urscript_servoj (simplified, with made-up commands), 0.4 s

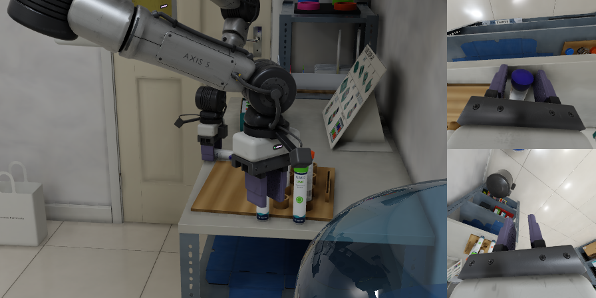R joints 95 68 -119 98 88 -65 66, 480 -450 1132, 1 0 -100, -58 -81 0, 26. L joints 35 68 -122 118 6 -47 -85, 97 359 875, 1 0 -100, 4 100 0, 49. Torso joints 583. Base. Camera 706 -1318 1528, -30 89 -34, 95 32 0
right: servoj([1.6632, 1.1833, -2.0832, 1.7110, 1.5425, -1.1383, 1.1461])
right: rq_move(186)
left: servoj([0.6047, 1.1838, -2.1308, 2.0613, 0.0986, -0.8126, -1.4765])
left: rq_move(122)
set_torso([0.583])
set_base([0.000, 0.000, 0.0000])

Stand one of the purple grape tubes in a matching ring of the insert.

left: rq_move(138)
set_base([0.000, 0.000, 0.0001])
